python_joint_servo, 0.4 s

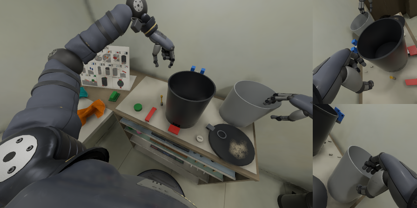R joints 106 82 -110 111 106 -24 -17, 550 -301 194, 34 25 -91, 73 53 42, 44, tips 15 17 124, 21 77 125, 4 77 125, -12 77 122, -27 79 109. L joints 91 48 -67 89 109 -82 -29, 548 188 282, 0 1 -100, -30 95 1, 28, tips 15 -17 125, 15 -77 125, 7 -43 74, -10 -40 66, -21 -39 59. Torso joints 680. Base. Camera 120 31 546, 58 26 -77, 41 -91 0
right.servo_j([1.855, 1.427, -1.924, 1.942, 1.842, -0.422, -0.298])
right.gripper.move(0.044)
right.move_thumb(0.015, 0.017, 0.124)
right.move_index(0.021, 0.077, 0.125)
right.move_middle(0.004, 0.077, 0.125)
right.move_ring(-0.012, 0.077, 0.122)
right.move_little(-0.027, 0.079, 0.109)
left.servo_j([1.587, 0.842, -1.164, 1.547, 1.897, -1.438, -0.514])
left.gripper.move(0.028)
left.move_thumb(0.015, -0.017, 0.125)
left.move_index(0.015, -0.077, 0.125)
left.move_middle(0.007, -0.043, 0.074)
left.move_ring(-0.010, -0.040, 0.066)
left.move_little(-0.021, -0.039, 0.059)
torso.move(0.680)
base.move(0.000, 0.000, 0.000)

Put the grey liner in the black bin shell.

right.servo_j([1.876, 1.419, -1.989, 1.933, 1.887, -0.385, -0.358])
left.servo_j([1.585, 0.843, -1.164, 1.549, 1.896, -1.436, -0.514])
left.move_ring(-0.010, -0.041, 0.065)
left.move_little(-0.022, -0.039, 0.059)
torso.move(0.681)
